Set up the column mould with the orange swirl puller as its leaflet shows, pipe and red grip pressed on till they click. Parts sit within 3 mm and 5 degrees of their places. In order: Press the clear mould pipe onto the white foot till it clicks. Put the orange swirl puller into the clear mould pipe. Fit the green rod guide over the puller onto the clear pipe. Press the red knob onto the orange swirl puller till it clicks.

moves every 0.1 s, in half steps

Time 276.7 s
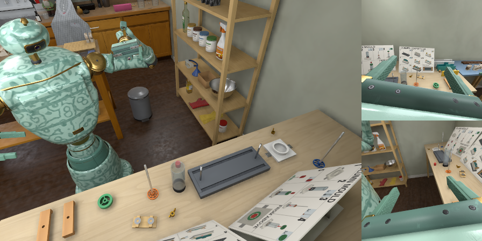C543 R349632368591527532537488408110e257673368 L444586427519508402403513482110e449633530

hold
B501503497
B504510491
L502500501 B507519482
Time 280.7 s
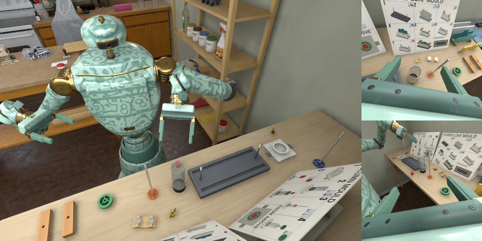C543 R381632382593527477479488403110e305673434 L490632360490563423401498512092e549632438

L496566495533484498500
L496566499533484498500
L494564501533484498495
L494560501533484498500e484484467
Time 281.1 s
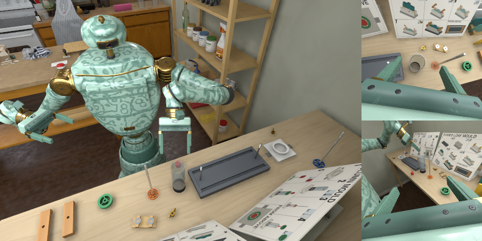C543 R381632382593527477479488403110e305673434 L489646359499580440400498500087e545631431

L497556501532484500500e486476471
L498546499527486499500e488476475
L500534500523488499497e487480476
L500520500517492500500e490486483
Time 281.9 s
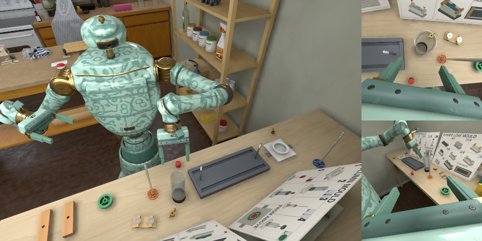C543 R381632382593527477479488403110e305673434 L489657359504591460401500488084e541626424

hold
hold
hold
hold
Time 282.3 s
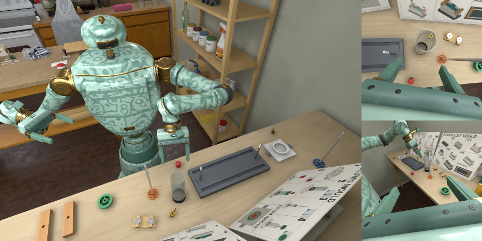C543 R381632382593527477479488403110e305673434 L489657359504591459401500488084e541626424

hold
hold
L501494484
L505494465
L507500449
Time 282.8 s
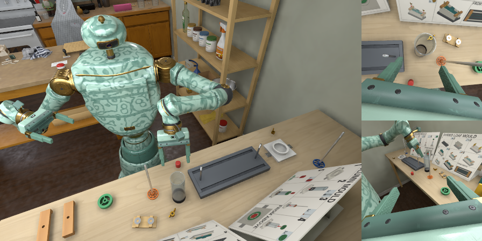C543 R381632382593527477479488403110e305673434 L489656355504591460401500488084e540626422

L506512443
L504534452e484506481
L503554463e490514490
L504558473
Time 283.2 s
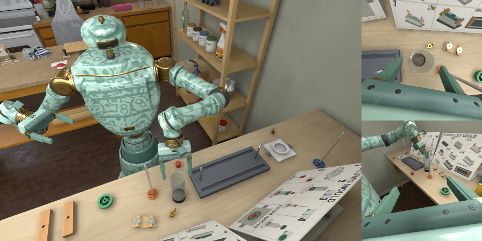C543 R381632382593527477479488403110e305673434 L490663345505592460401500488084e537627418

L503550478
L503536485
L501524491
hold
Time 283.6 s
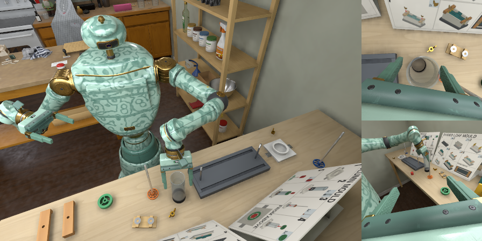C543 R381632382593527477479488403110e305673434 L491671341504591460401500489084e535632418

L500504500
hold
hold
L500498500500500500460
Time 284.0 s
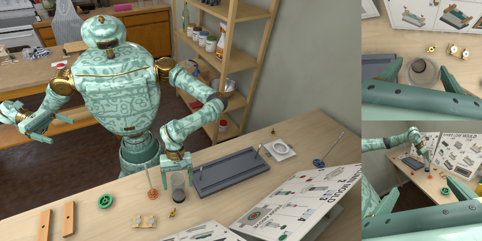C543 R381632382593527477479488403110e305673434 L491672341505591460401500489084e535632418

L500498500500500500460
L499500502500500500460
L499500502500500500490
L499500502500500500490
L500500500500500500490
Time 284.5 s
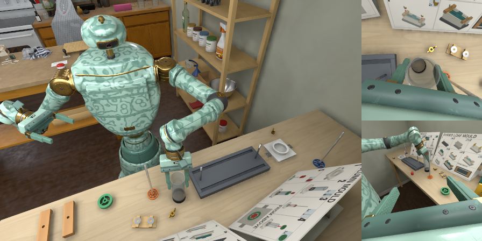C543 R381632382593527477479488403110e305673434 L491672341505591459401500489055e535632417

hold
hold
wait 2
L499480502
L501458503500498500500
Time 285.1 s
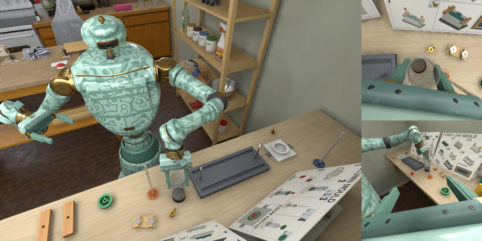C543 R381632382593527477479489403110e305673434 L491669341505591460401500488055e535631417

L504428505500494500500
L509406508500490500500
L519394515500486500500
L530394523500482500500
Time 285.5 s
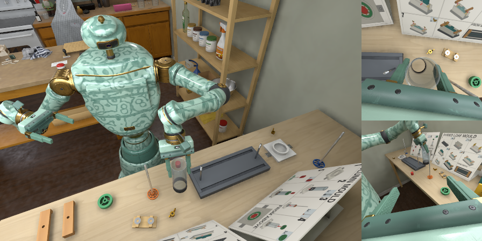C543 R381632382594527477479488403110e305673434 L493650343508591460402500480055e536621417

L546402539500480500500
L559414551500480500500
L573436560500480500500
L582452567503478499500
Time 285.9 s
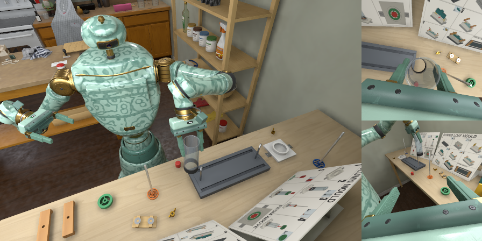C543 R381632382594527477479488403110e305673434 L507634354514591461406500466055e542611425

L588468573503478499500
L590480574500480500500
L595488573500480500500
L597494570500480500500
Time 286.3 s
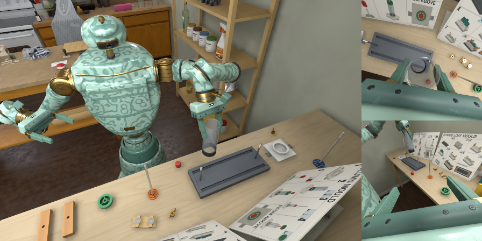C543 R381632382594527477479488403110e305673434 L526630369519591463412499453055e551609442

L597500567503482499500
L599502564503484499500
L601506558500486500500
L603510555500486500500
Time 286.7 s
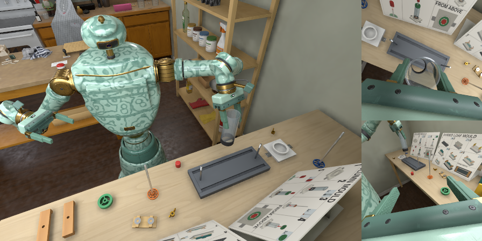C543 R381632382594527477479488403110e305673434 L544630380522591466417499444055e555612460

L604514553501486498500
L605518549501486498500
L606520544498488499500
L604522540498490499500
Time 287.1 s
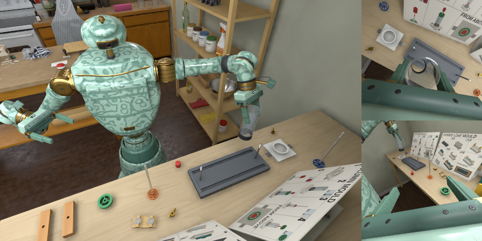C543 R381632382593527477479488403110e305673434 L566634390525591468423499437055e556615473

L603528538501490498500
L604532536501488498500
L605538531498486499500
L603544528498484499500
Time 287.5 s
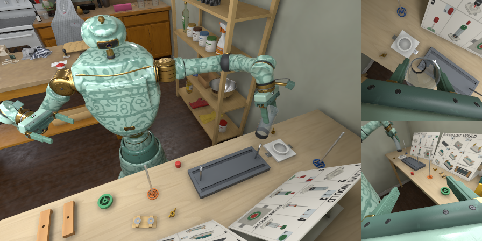C543 R381632382593527477479488403110e305673434 L591643399528591471429499430055e556616480

L597552521500482500500
L593560513501480498500
L577564505499480497500
L557562498499480497500
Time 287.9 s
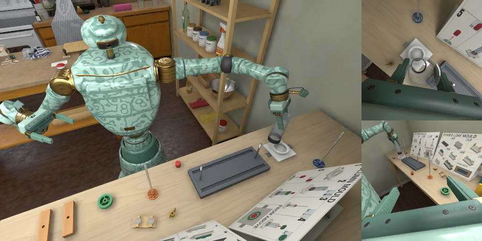C543 R381632382593527477479488403110e305673434 L609655401532592476440500420055e556617477

L535546495498484499500
L517530493500488500500
L506516495500494500500
hold
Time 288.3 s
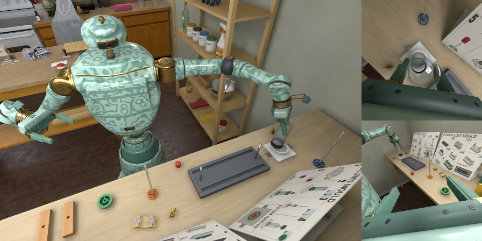C543 R381632382593527477479488403110e305673434 L613661400534591478445500416055e556618474

hold
hold
hold
L511502495
L520504492
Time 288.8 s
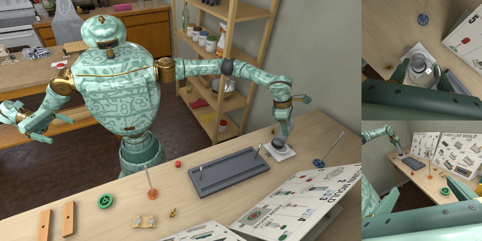C543 R381632382593527477479488403110e305673434 L614662400534592478445500416055e556618473

L524506490
L521504490
L511506495
L503510499
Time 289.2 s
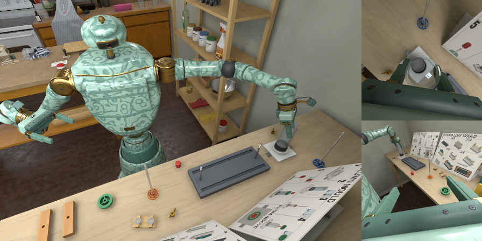C543 R381632382593527477479488403110e305673434 L618663398534591478445500416055e556618469

L502514501
L500516500
L497516501
L499516502
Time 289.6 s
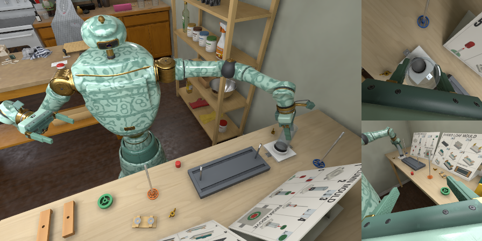C543 R381632382593527477479488403110e305673434 L618667398534591478445500416055e556619469

L499516502
L500516500
L500518500
L500524500
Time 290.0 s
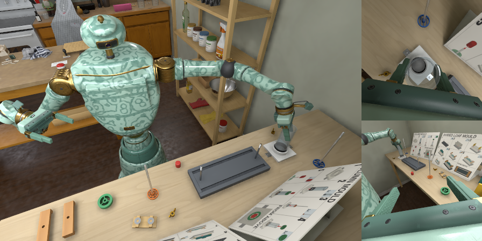C543 R381632382594527477479488403110e305673434 L618668398535591477445500416055e556619469

L501526498
L500528500
hold
L502526501
L502518501
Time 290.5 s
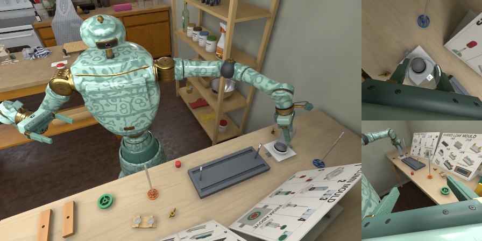C543 R381632382594527477479488403110e305673434 L618669398535591478445501416055e556620468

L502508501
L501500503
L501494503
L501492503
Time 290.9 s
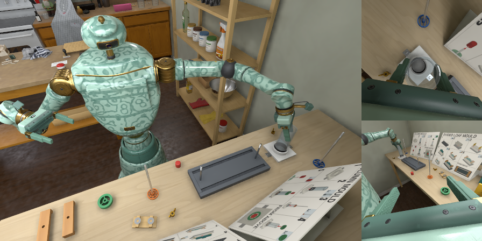C543 R381632382593527477479489403110e305673434 L618669398535591478445501416055e556619469

hold
hold
L499492502499500502525
hold
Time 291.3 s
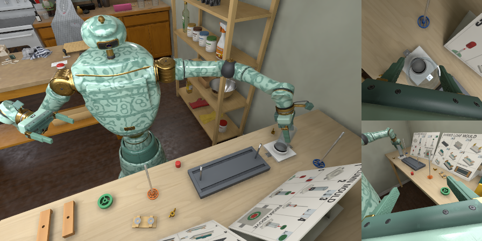C543 R381632382593527477479488403110e305673434 L618668398535591477445500416080e556619469

L499498502501500503500
hold
L497490501
L494470505
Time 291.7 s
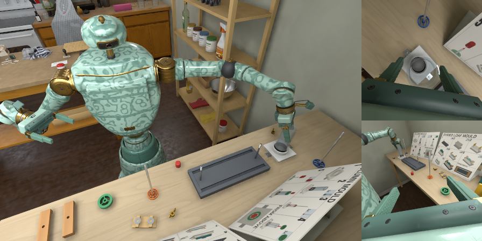C543 R381632382593527477479488403110e305673434 L617666398534591478445500416080e556619469

L486446510
L478420511
L468402512500502500500
L460398509500504500500
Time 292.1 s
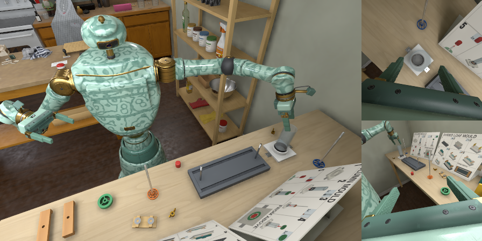C543 R381632382593527477479488403110e305673434 L612649400534591477445500417080e556617472

L448398505500506500497
L435406499502508501500
L421418491502512501500
L408434482502514501500
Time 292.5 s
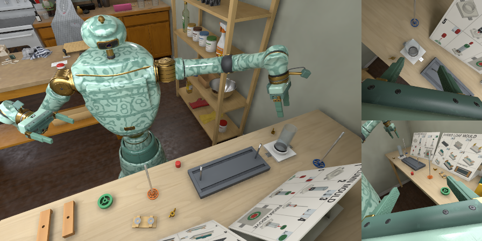C543 R381632382593527477479488403110e305673434 L598630399533591475439500421077e556615473

L398456475502516501497
L392474469502518501500
L390492462502520501500e501494488
L389508460500522500500e499492487
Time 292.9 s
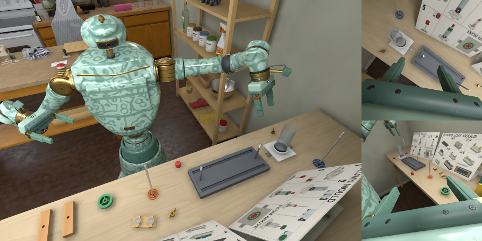C543 R381632382593527477479488403110e305673434 L575626392529591471429500429074e556613470

Re499502497 L390520458499522502495e500494483
L392528456501522503500
L393526455502520501500
L392526456502522501500
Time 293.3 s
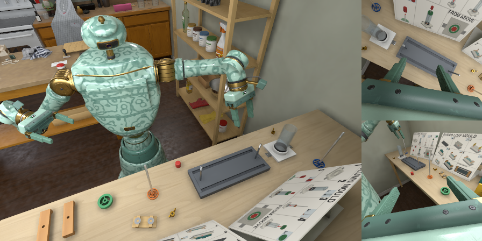C543 R381632382593527477479489403110e305673434 L553631383525591467419501441069e556613465

L390524458501524503495
L392522459501524503500
L389522457499524502500
L389518460499524502500
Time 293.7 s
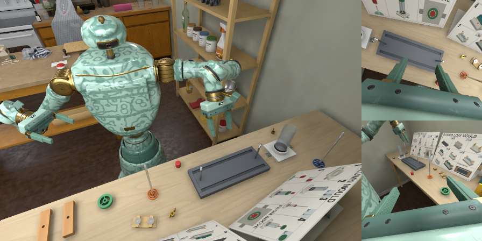C543 R381632382593527477479488403110e305673434 L530636374519591464411500455064e555612454

L388514461500526500495
L388512461500528500500
L386510460499528502496
L386506460501528503500
